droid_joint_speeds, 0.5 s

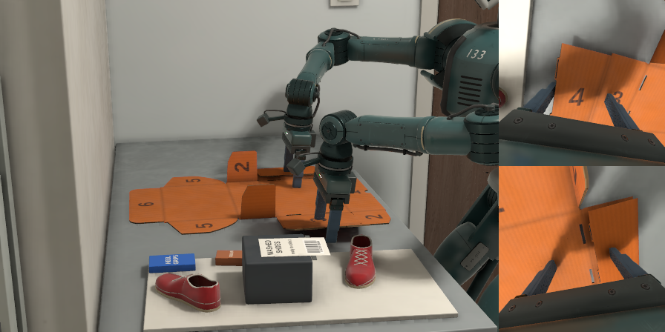R joints 92 35 -104 99 -97 78 -115, 477 -148 18, 8 -6 -99, 0 -100 6, 100. L joints 84 50 -92 101 -96 76 -128, 482 208 26, 9 -10 -99, -1 -99 10, 90. Torso joints 333. Base. Camera 846 1620 600, -14 -94 -30, -99 15 -1

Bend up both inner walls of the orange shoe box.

[0.00, 0.00, 0.00, 0.00, 0.00, 0.00, 0.00, 0.09, 0.03, 0.07, 0.24, 0.03, 0.37, -0.08, -0.07, 0.18, 0.000, 0.000, 0.000, 0.000]
